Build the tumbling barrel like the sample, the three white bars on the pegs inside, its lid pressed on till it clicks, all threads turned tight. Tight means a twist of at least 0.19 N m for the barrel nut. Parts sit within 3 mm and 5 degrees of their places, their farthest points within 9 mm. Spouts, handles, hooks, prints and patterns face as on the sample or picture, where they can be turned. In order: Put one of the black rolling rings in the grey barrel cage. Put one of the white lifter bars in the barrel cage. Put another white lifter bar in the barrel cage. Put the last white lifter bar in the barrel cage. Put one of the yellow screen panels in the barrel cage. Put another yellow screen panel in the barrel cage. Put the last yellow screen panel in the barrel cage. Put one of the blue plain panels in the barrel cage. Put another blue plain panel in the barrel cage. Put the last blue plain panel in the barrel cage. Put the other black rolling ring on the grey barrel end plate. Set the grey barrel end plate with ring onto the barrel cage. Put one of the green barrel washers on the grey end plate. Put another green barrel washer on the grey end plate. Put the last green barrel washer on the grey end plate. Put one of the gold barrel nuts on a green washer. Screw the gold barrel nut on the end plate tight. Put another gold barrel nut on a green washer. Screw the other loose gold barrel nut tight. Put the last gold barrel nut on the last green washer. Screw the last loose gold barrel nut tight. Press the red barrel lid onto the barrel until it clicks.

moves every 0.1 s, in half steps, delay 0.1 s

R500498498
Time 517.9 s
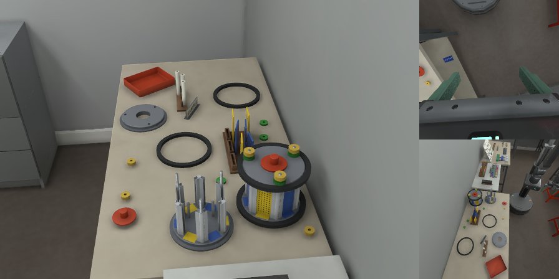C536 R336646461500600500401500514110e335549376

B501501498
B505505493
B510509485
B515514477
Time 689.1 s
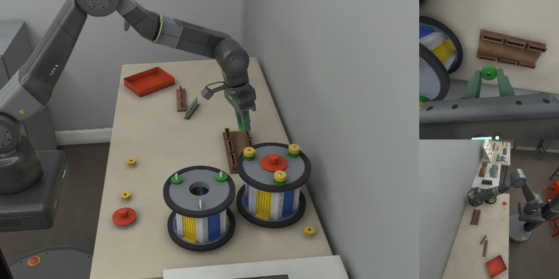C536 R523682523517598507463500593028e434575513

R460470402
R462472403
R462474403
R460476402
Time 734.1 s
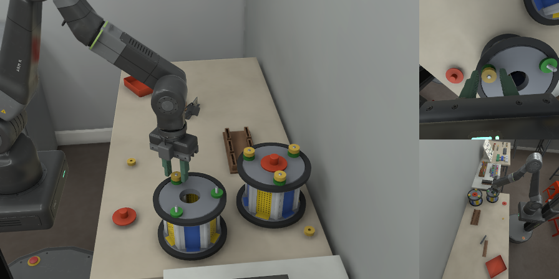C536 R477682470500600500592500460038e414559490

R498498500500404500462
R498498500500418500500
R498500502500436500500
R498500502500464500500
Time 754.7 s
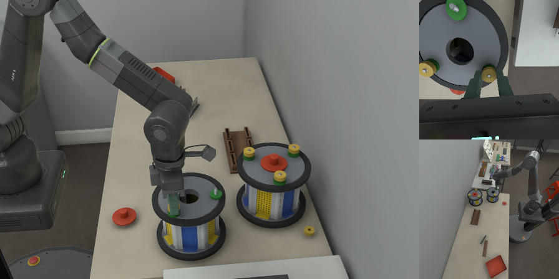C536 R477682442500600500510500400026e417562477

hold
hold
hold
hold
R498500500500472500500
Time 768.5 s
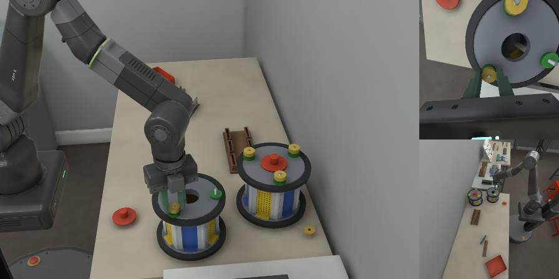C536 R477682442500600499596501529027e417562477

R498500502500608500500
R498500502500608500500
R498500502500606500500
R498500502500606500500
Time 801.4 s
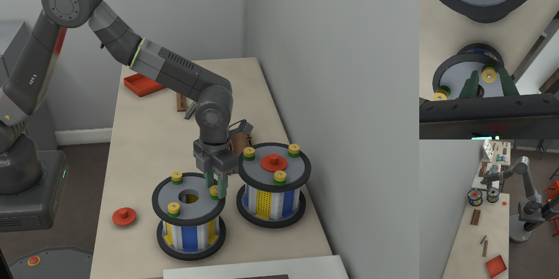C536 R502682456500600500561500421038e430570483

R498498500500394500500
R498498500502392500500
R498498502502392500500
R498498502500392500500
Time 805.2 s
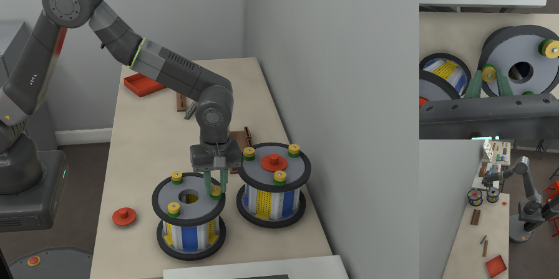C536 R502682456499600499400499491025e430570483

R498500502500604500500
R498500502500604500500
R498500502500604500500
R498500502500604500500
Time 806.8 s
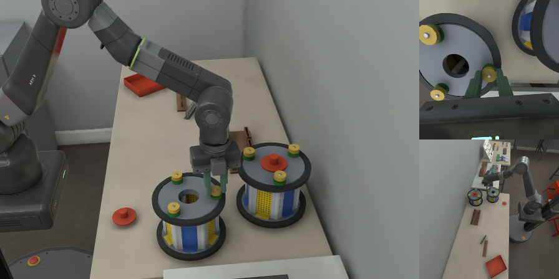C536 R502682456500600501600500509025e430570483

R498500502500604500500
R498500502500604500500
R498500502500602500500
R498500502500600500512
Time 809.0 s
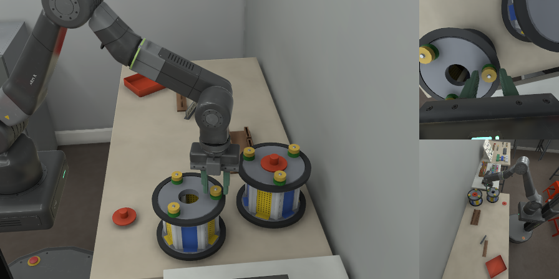C536 R502682456500600500600500498037e430570483

R498498502500464500500
hold
hold
hold
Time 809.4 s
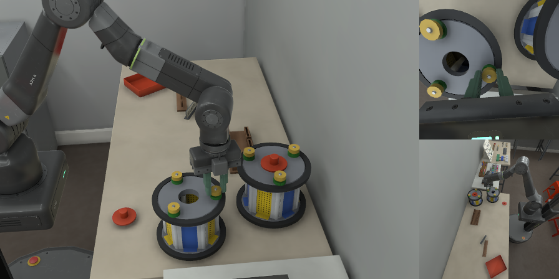C536 R502682456500600500596500528026e430570483

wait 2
R498500500
R498502500
R498506500
R498510502
R498516502
R498520502500502500500
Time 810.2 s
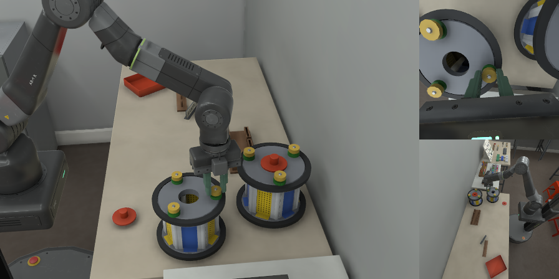C536 R502682456500600500596500528026e431570483

R498520500500518500500
R498520500500534500500
R498520500500550500500
R498520500500560500500
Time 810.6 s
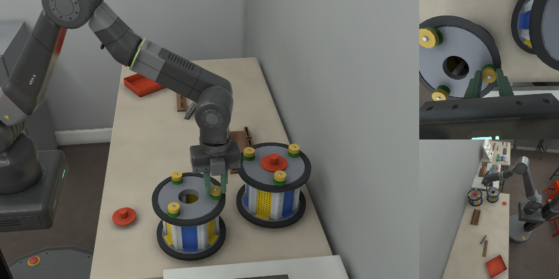C536 R502682456500600500599500511026e431571483

R498520502500556500500
R498520502500544500500
R498520500500526500500
hold
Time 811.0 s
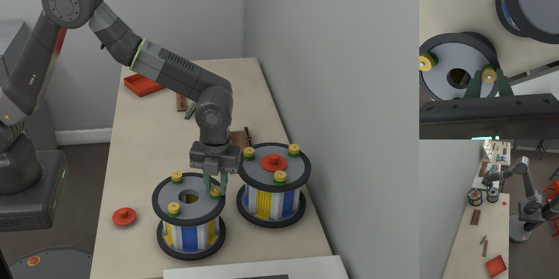C536 R502682456500600500597500475026e431571483

hold
R498520500500518500500
R498520500500534500500
R498520500500540500500
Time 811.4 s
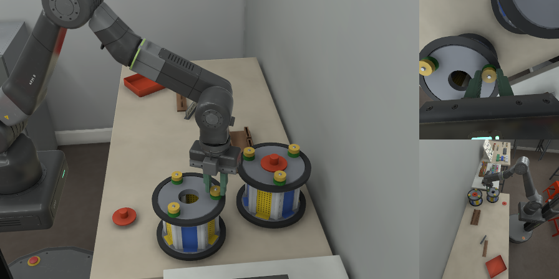C536 R502682456500600500594500466026e431571483

R498520502500538500500
R498520502500526500500
hold
hold
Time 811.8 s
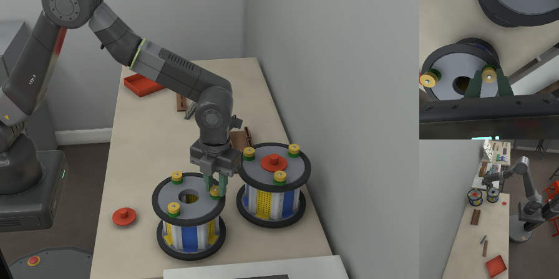C536 R502682456500600500586500449026e431571483

R498510500
R498502500500504500512
R498500500
hold
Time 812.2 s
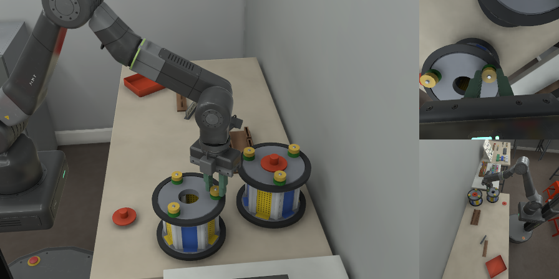C536 R502682456500600500586500448026e430570483

R498498502
hold
hold
hold
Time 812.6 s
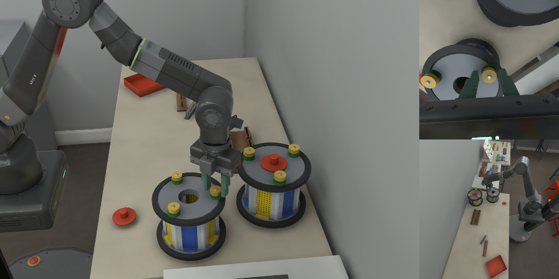C536 R502682456500600500585500447038e430570483

hold
R498500500
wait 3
R498476502
R492454501500498498500
R471452508502490498500
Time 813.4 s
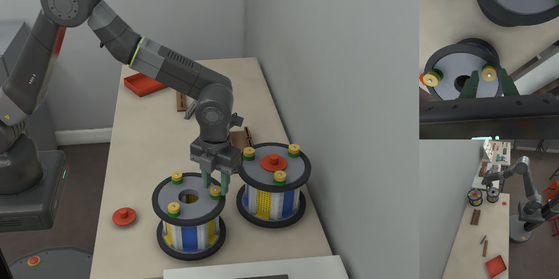C536 R502679456500600500585500447038e430570483

R449464514504480498500
R430480518504470498500
R420492519506466499500
R416500521506464499500
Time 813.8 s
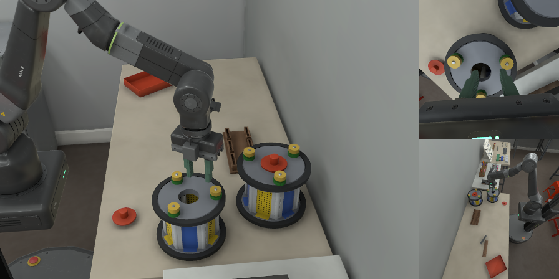C536 R490673459502600503593500463038e419562484

R416506521506464499500
R416510521506464499500
R416514521506464500500
R414520521508464501500
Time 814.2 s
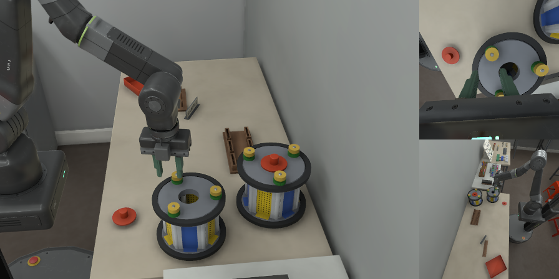C536 R472674464502600508599499490038e407556485

R414526521508466501500
R414534521506466500500
R416544521506464500500
R420558519506466502500
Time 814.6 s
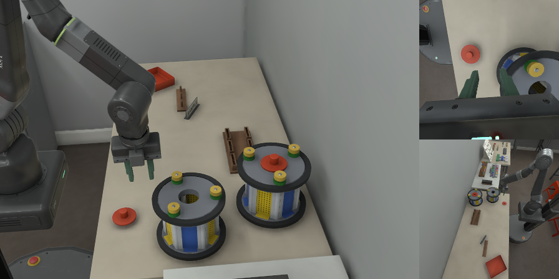C536 R453681468499599513599499516038e400552486

R428572516506470502500
R449584514504478502500
R469588507502488502500
R486574505
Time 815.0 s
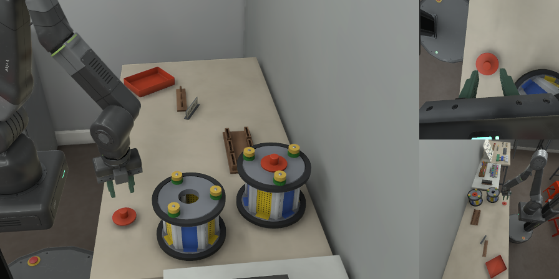C536 R440698472494598516594500535038e407555485

R494550501500498500500
R498524500
R498506500
hold
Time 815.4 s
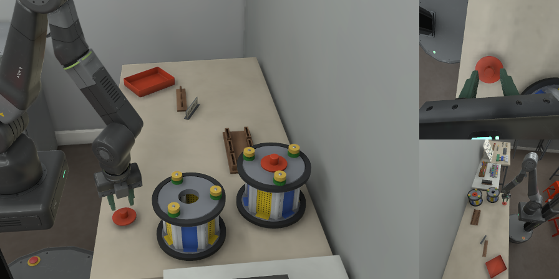C536 R439707472494598516593500537038e419562482

hold
R500512500
R500526500
R500536500
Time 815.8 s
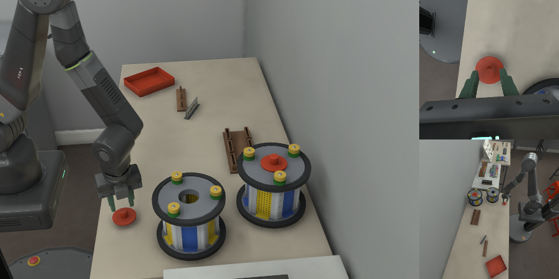C536 R439709472494598516593500537038e420563482

R498536500500500500462
R498524500
hold
hold
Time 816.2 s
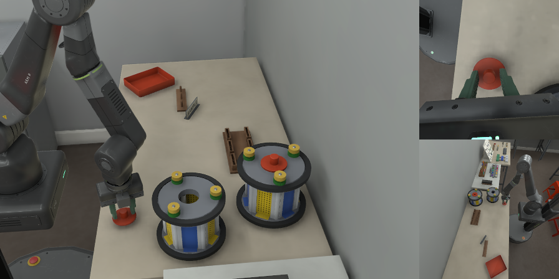C536 R439716472493598517593500537029e427568481

hold
R500500500
hold
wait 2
R498476502
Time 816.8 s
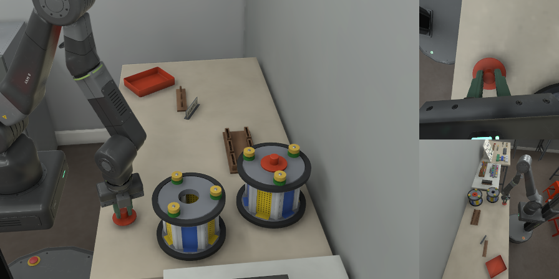C536 R439716472493598516593500537020e427568481

R498452500
R498426500
R504408498
R516402495
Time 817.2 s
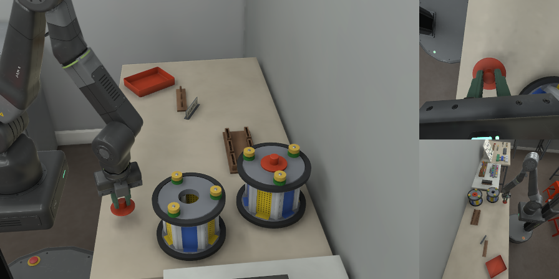C536 R439704471494598516593500537020e417561482

R531406491
R551414484
R566426479
R576438476
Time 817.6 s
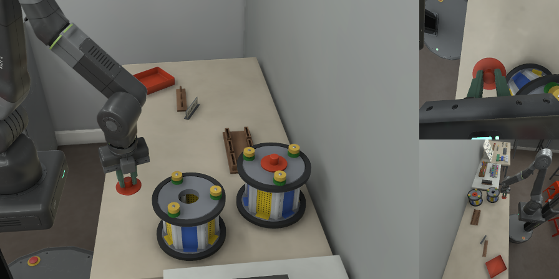C536 R448684469494598516593500537020e401553485

R584450475
R589460473
R591468471
R591478471
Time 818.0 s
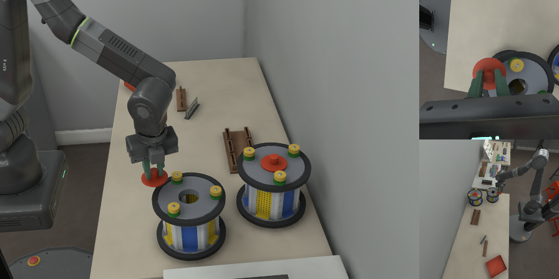C536 R466673463493598516593500537020e405555484

R587486473
R568496480
R543504488
R519504494
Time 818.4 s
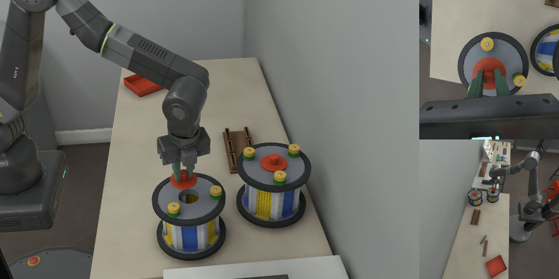C536 R483671457493598517593500537020e416561480

R504500498
hold
hold
hold
R496518502
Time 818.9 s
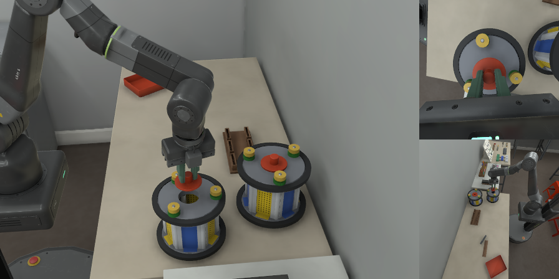C536 R485672457494598516593500537020e419562480

R496536504
R498540504
R498534502
R496526502
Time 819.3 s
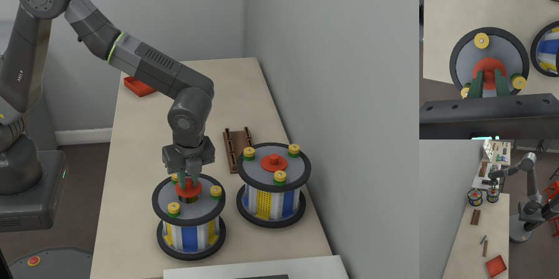C536 R485678457493598516593500537020e421564479

R498518500
R498510500
hold
hold
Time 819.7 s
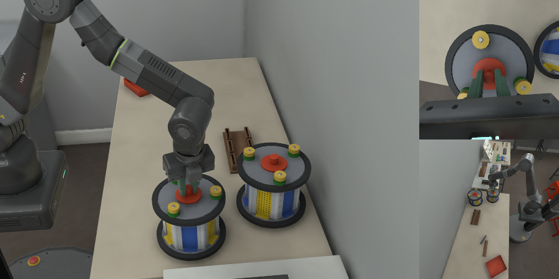C536 R485683457493598517593500537020e424566479

hold
R498508502
R498518502
R498522502
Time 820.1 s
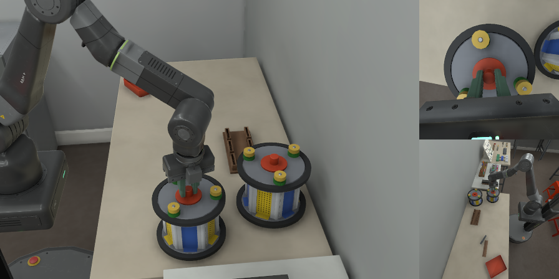C536 R485684457494598516593500537020e424566479

R498528502
R498530502
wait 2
R498522502
R498512502
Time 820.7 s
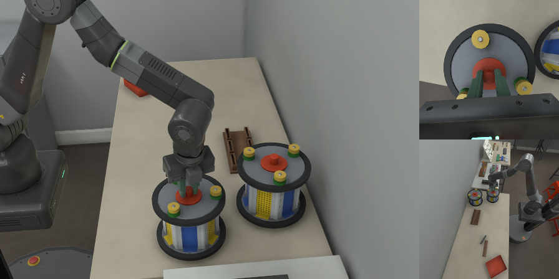C536 R485684457494598516593500537020e425567478

R498504502
R498498502
R498496502
hold
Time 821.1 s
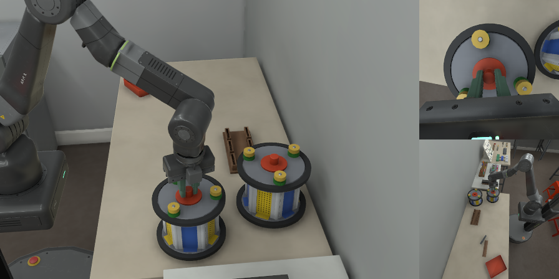C536 R485684457493598516593500537020e424566479

hold
R498496502500500500516
hold
hold
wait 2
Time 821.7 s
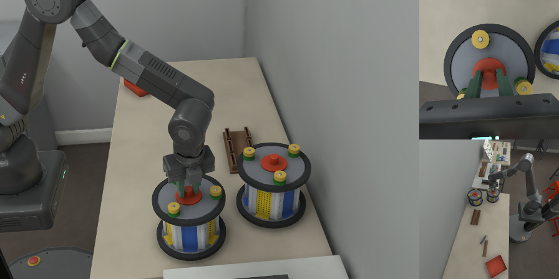C536 R485683457493598516593500537035e424566479

hold
hold
hold
R498480502498500498524
R498458502
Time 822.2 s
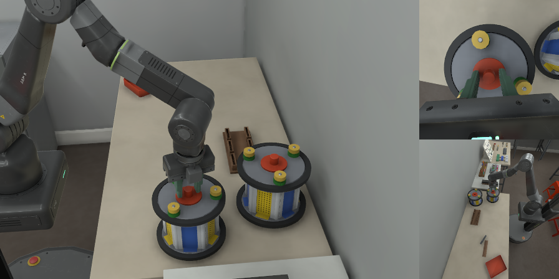C536 R485683457493598516593500537036e424566479

R498438502500500500500
R498430500
R498440500
R498458502
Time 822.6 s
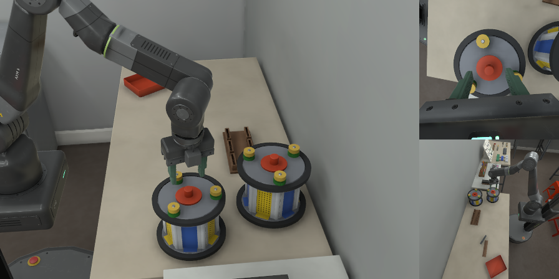C536 R485671457494599516593500537060e418562480

R498478502
hold
hold
hold
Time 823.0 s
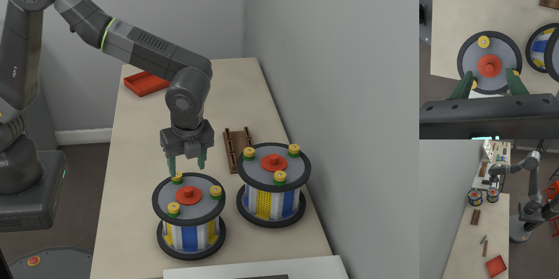C536 R485666457494599516593500537060e415560481

hold
hold
hold
hold
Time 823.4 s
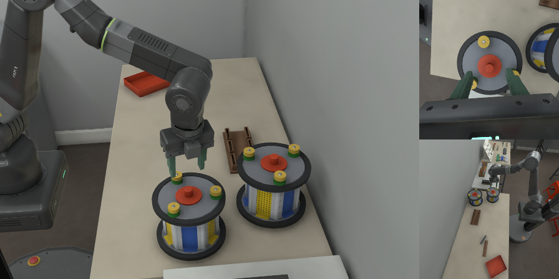C536 R485666457494598516593500537060e415560481

hold
hold
hold
hold
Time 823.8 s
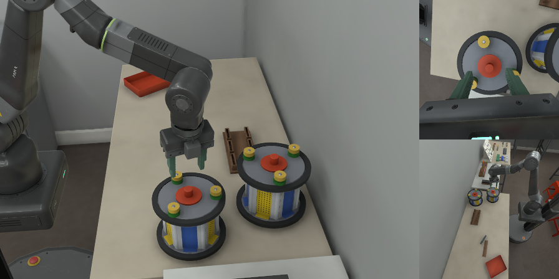C536 R485666457494599516593500537060e415560481

done
